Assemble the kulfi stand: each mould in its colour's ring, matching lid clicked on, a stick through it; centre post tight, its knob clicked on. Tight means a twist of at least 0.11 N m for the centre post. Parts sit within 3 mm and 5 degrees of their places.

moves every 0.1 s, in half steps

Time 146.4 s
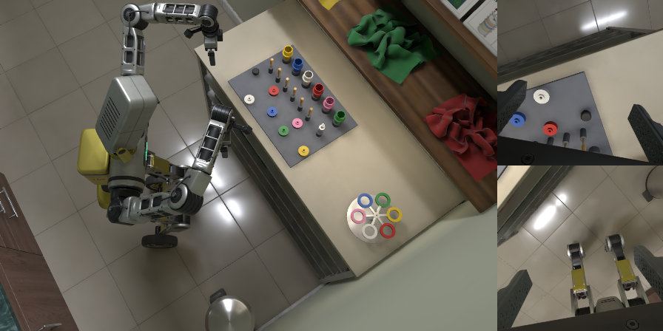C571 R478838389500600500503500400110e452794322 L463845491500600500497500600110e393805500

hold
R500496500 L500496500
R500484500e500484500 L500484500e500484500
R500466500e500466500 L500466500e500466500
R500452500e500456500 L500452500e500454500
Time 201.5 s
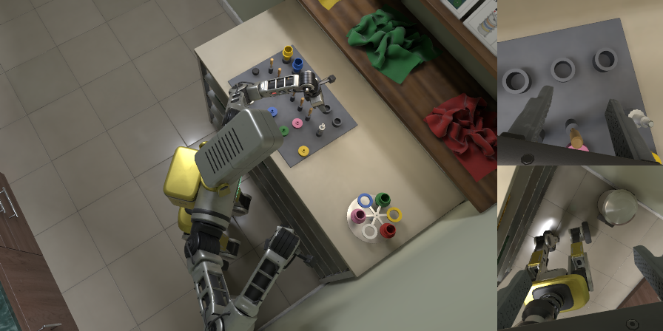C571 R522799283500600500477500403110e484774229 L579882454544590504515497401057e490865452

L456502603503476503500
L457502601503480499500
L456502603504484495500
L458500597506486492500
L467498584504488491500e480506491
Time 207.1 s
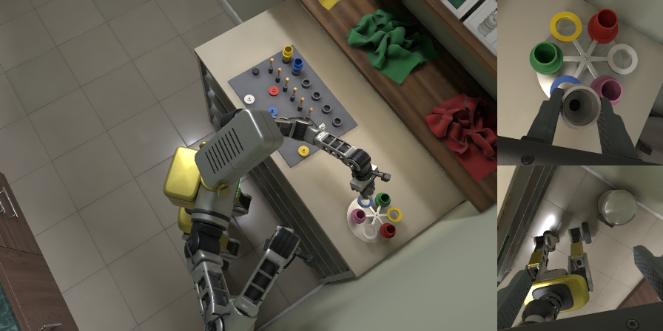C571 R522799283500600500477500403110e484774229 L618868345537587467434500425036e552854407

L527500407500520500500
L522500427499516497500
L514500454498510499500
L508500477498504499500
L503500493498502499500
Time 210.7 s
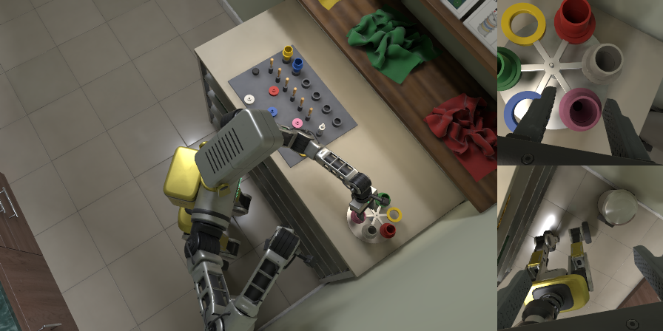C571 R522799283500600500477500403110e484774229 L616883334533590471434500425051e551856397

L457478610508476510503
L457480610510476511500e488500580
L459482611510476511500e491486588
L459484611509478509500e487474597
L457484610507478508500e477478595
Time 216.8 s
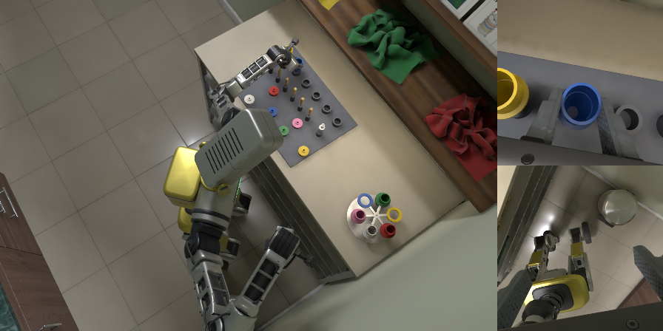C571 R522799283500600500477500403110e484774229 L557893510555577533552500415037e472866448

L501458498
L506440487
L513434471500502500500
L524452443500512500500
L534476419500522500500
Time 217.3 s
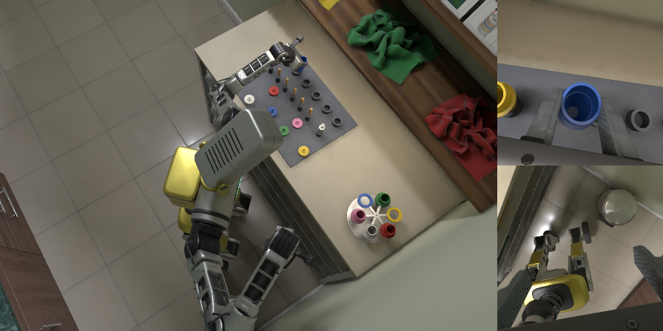C571 R522799283500600500477500403110e484774229 L561879501557577530547500412037e472863451

L540490402500528500500
L543492394500528500500
L545492391498526499500
L545492391498526499500e521508498
L545492391500526500500
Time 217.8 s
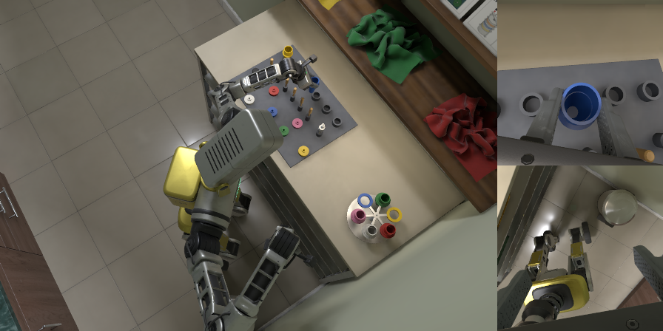C571 R522799283500600500477500403110e484774229 L573877473562577515524500403037e474864450

L545492391500526500500
L544492393498526499500
L544492393498526499500
L543492390500526500500
L543492390500526500500
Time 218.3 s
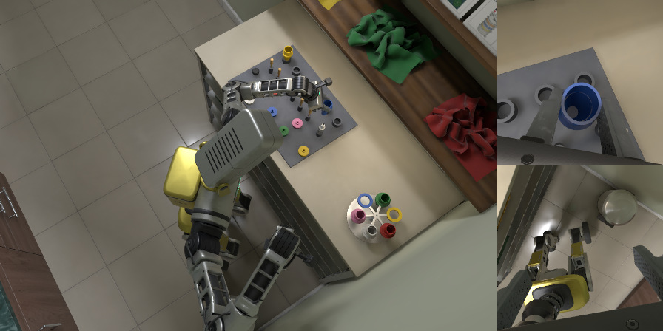C571 R522799283500600500477500403110e484774229 L586875443564577501500500400037e484863453

L542492392498526499500
L542490392498526499500
L543490390500526500500
L543492390500526500500
L542492392498526499500
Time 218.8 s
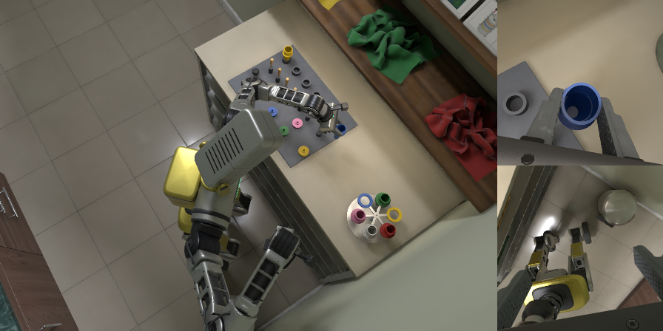C571 R522799283500600500477500403110e484774229 L597873414562577486477501403037e503858455

L542490392498526499500e584502470
L544490393498526499500e585514453
L543492390498526499500
L543492390498524499500
L543490390498526499500
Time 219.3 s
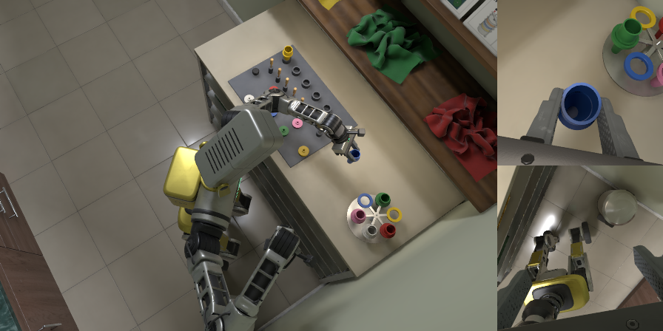C571 R522799283500600500477500403110e484774229 L609870385557577471455500411037e525860443

L543490390500526500500
L542490392500526500500
L536492406498522499500
L527494426498516499500
L517496453498510499500
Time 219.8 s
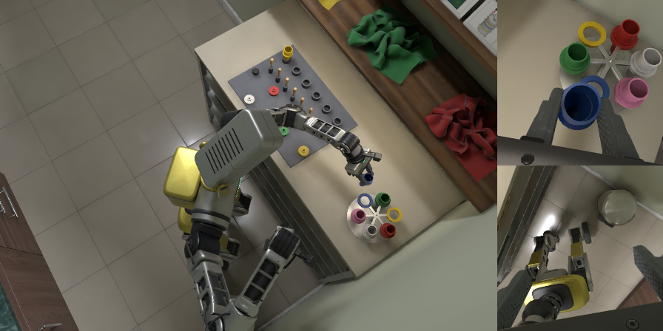C571 R522799283500600500477500403110e484774229 L618869361550577461439500421037e541860426

L509498475500506500500
L504498491
hold
hold
L504508486
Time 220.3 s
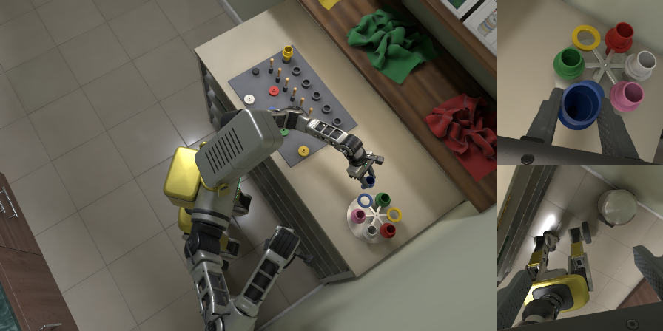C571 R522799283500600500477500403110e484774229 L619868359550577460437500422037e543859423

L510518469499500497500
L515528452
L515536447e505514454
L512542459
L506546476
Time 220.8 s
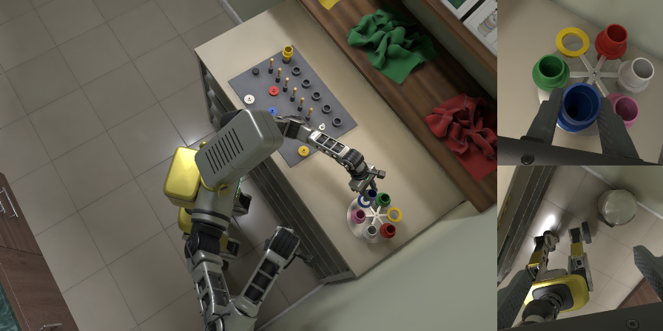C571 R522799283500600500477500403110e484774229 L622878348550576460437500422037e544862414

L501550492
L499552497
L500546500
L500536500
L500528500
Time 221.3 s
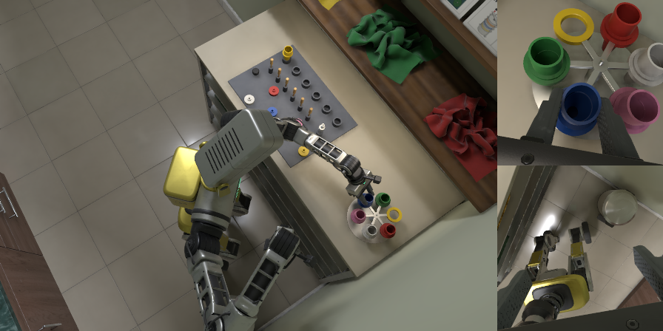C571 R522799283500600500477500403110e484774229 L622890348551576460437500422037e541866414

L500522500
L500520500
L499518502
L500510500
hold
L500502500
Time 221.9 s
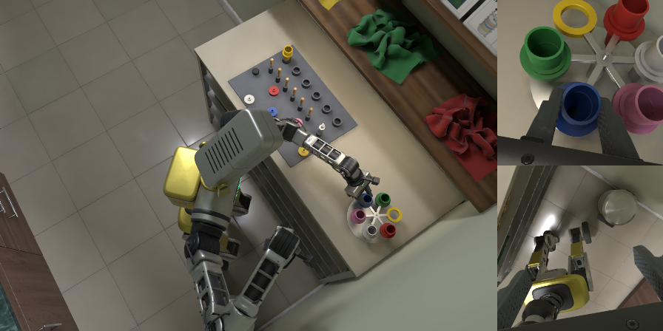C571 R522799283500600500477500403110e484774229 L622893348551576460437500422037e540867414

hold
L500502500500500500514
hold
hold
hold
L499496502
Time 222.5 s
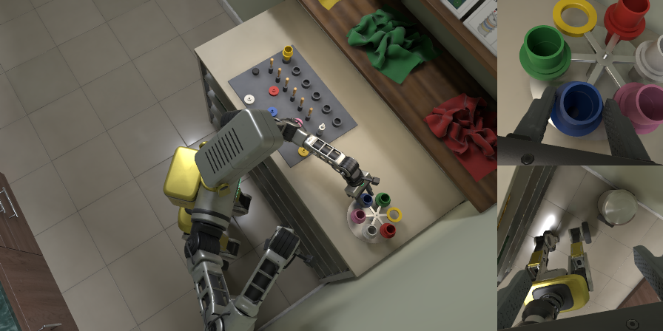C571 R522799283500600500477500403110e484774229 L622894348550576460437500422051e540867414

L495482506
L487466514
L478460530501498503500
L471464550504496506500
L462470575507494510500
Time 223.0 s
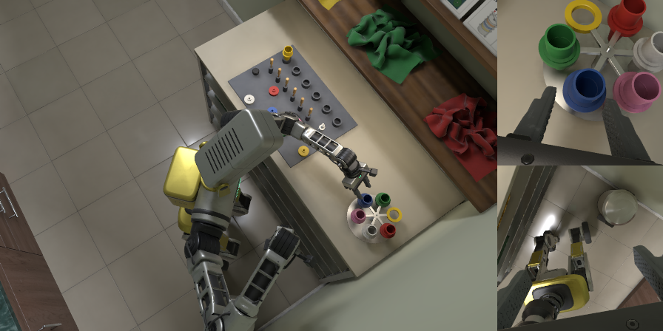C571 R522799283500600500477500403110e484774229 L617885356549578462439500421051e539865420

L456478592508494510500e473490565
L452480601508492512500e467488568
L451480603509492513503
L450480605509492513500
L450482605509490513500
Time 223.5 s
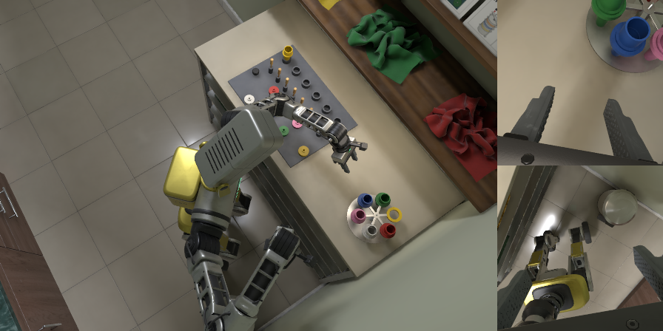C571 R522799283500600500477500403110e484774229 L604879383543586472445500416054e530861439

L450486605508490512500
L452488606505492509500
L453488604503492503500e426458572
L451488603502492501500e417460563
L453490599500492500500e412472548
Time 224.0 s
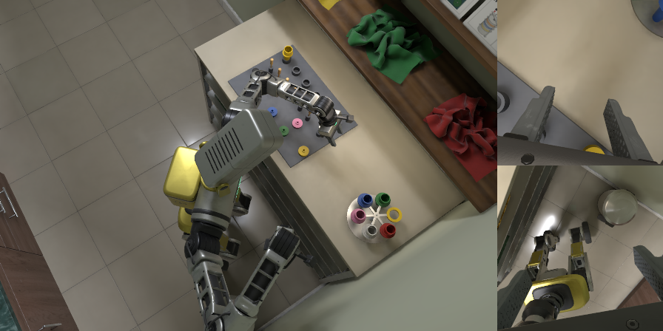C571 R522799283500600500477500403110e484774229 L590875411542588478452501412054e512850458

L456492598500492500503e416498526
L457494601500492500500
L456496603500490500500
L452498606500490500500
L451500608500490500500
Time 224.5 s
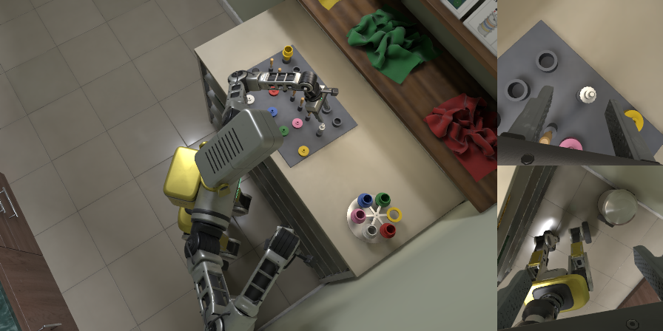C571 R522799283500600500477500403110e484774229 L578874437544588480459500409057e491854460

L451502608500490500500
L452504606500490500500
L452506606500490500500
L452506606500490500500
L450508605500492500500
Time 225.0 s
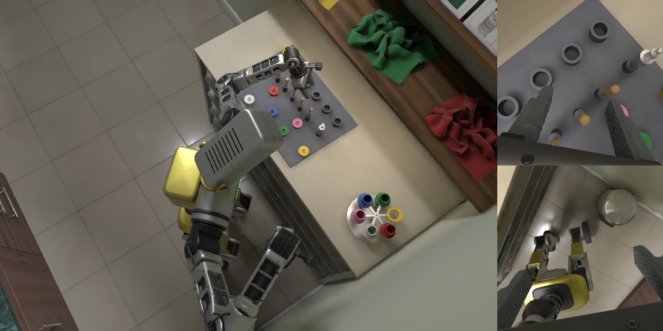C571 R522799283500600500477500403110e484774229 L565874465547587484467500406057e478858456

L450510605500492500500
L452512606499490497500
L453514604498490495500
L454516602498490490500
L456516603498490486500
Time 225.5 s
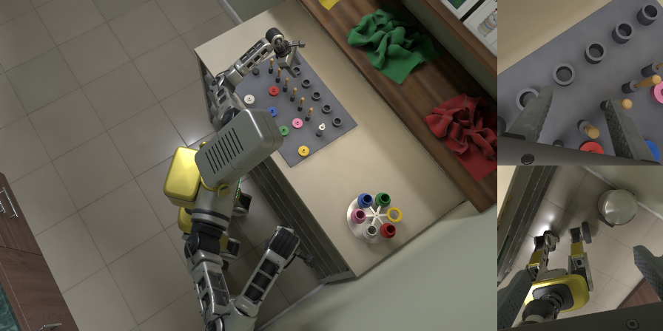C571 R522799283500600500477500403110e484774229 L552877493553584486474500403057e473857456

L456518603497490483500
L456518603497490483500
L456520603497490483500
L457520601497490483500
L463518586498492486500
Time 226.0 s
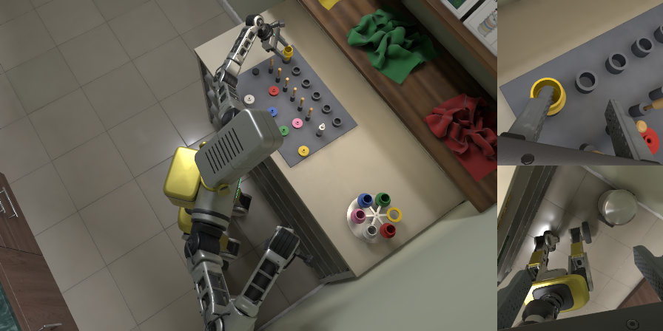C571 R522799283500600500477500403110e484774229 L540882519567573488482500402057e476852459

L471514568498494490500
L482510545501496494500
L491506525
L496504509500498500500
hold
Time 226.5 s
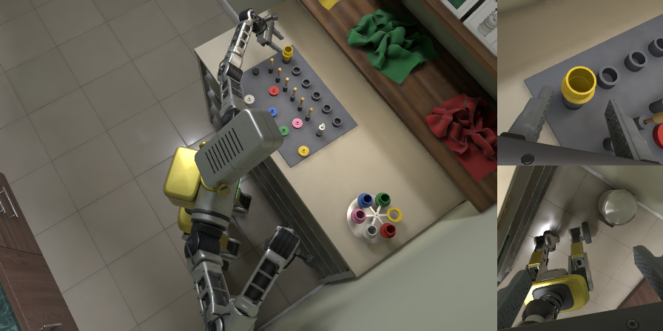C571 R522799283500600500477500403110e484774229 L537883527570570489484500401057e481846464

hold
hold
L513514499
L528526497
L537534495
L538538493502498501500
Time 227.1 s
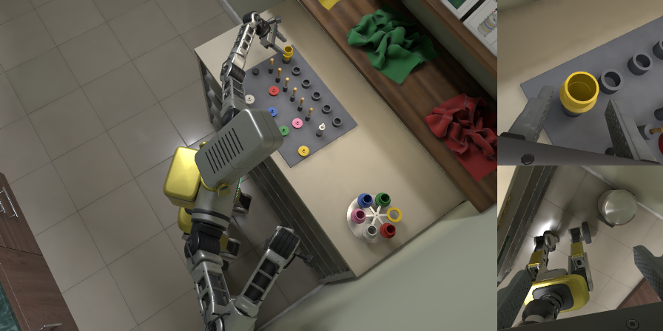C571 R522799283500600500477500403110e484774229 L542888527570571489484500401057e484847464

L531532494
L521522496
L511510500
hold
hold
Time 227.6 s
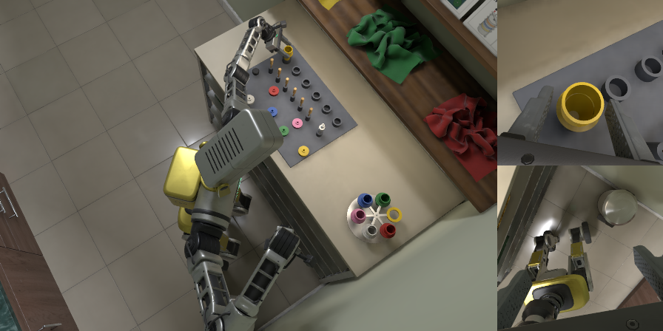C571 R522799283500600500477500403110e484774229 L547893526570571490485500401057e487848463

L498500499500500500469
hold
hold
hold
L500496500
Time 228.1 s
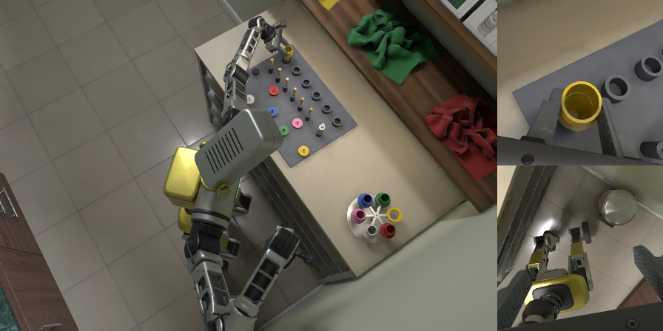C571 R522799283500600500477500403110e484774229 L547893526570571490485500401036e487848463

L501480498e500502500
L502458496e494502499
L508440488
L514436473
L530452443498504499500
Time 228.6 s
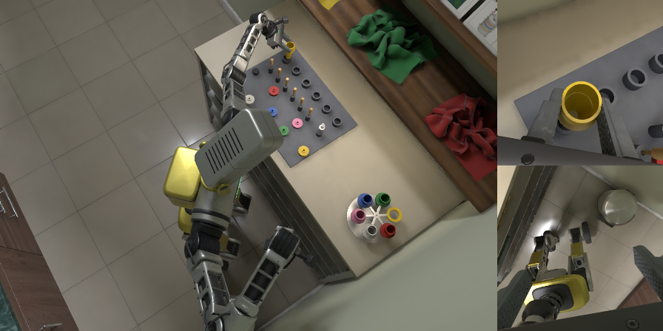C571 R522799283500600500477500403110e484774229 L548882523570571490485501401036e484850462

L544474417498508499500
L553488403498508499500
L554492399498508499500
L554492399499508497500e497538472
L556492400501508498500e504534476
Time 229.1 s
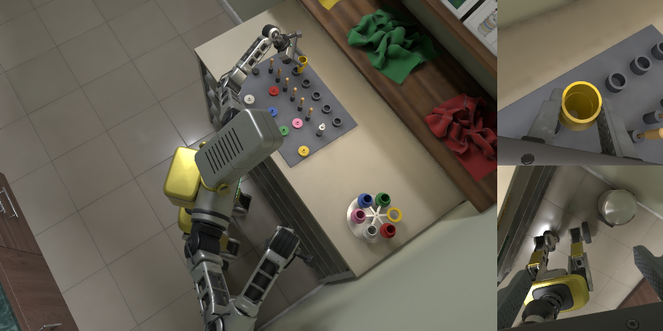C571 R522799283500600500477500403110e484774229 L562877499569571486479500402036e479860455

L556492400500508500500e507526479
L554492399498508499500
L554492399498508499500
L554492399500508500500
L554492399500508500500
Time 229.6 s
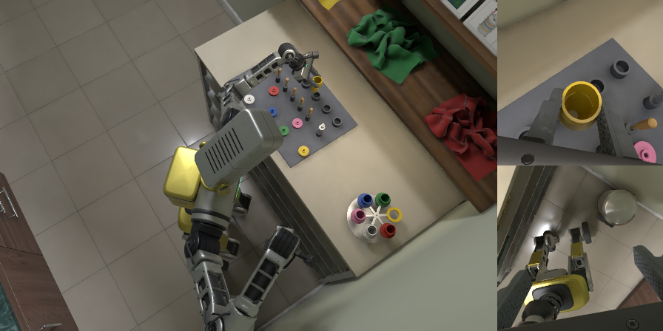C571 R522799283500600500477500403110e484774229 L577875472568571481473500404036e482865451

L553492401498508499500
L553492401498506499500
L553492401501506498500e538506498
L553492401501508498500e546504496
L553492401498508499500
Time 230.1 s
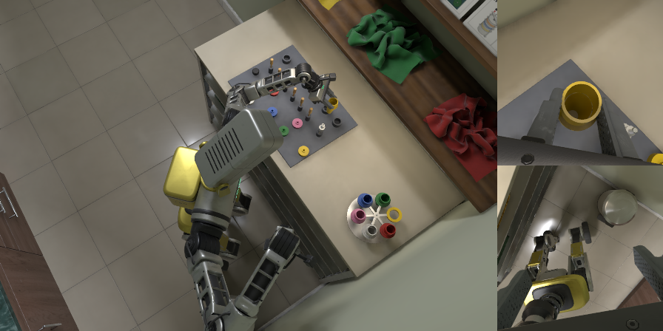C571 R522799283500600500477500403110e484774229 L591873445567571477467501406036e491867450

L553490401498508499500
L553492401500506500500
L553492401500506500500
L553492401500508500500e572498482
L553490401498508499500e575502470
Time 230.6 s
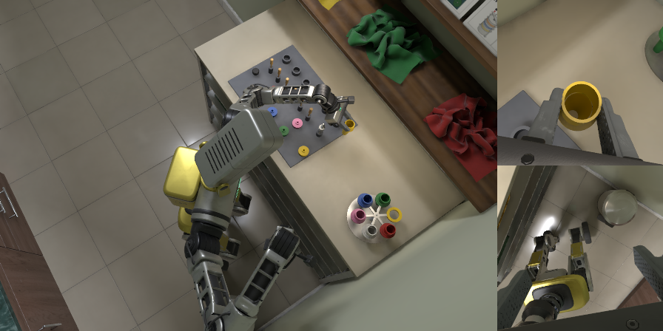C571 R522799283500600500477500403110e484774229 L606871419565571473460500408036e508864449

L553492401498506499500e576502462
L553492401500506500500e576502453
L553492401500508500500e575502442
L554492399500510500500e573500436
L554494399500510500500e568498432
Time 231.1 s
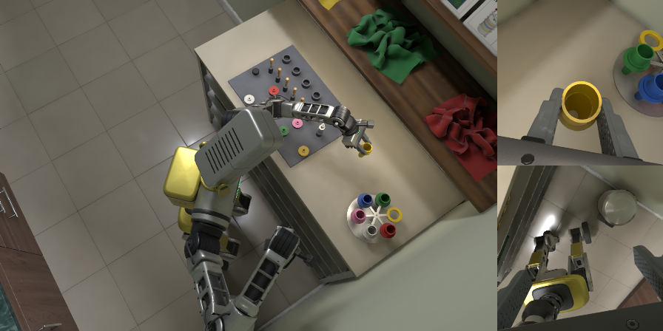C571 R522799283500600500477500403110e484774229 L621869392563571468454500411036e529864435

L553494401498508499500
L553494401498508499500
L554496399500506500500
L554496399501504498500
L554498399500506500500
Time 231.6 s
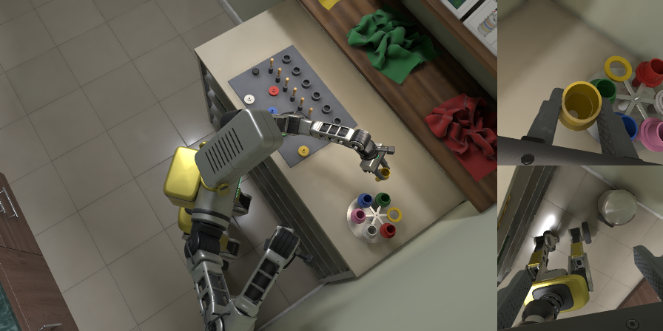C571 R522799283500600500477500403110e484774229 L635868365561571464449500414036e545860416

L553500403500506500500
L544500417500504500500
L533500436498504499500
L520500461498504499500
L510502478
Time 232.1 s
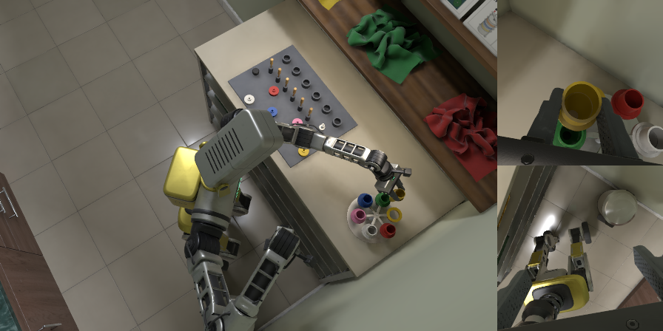C571 R522799283500600500477500403110e484774229 L646867346559571461445500416036e554852400

L504502491
hold
hold
L506510487
L511522472
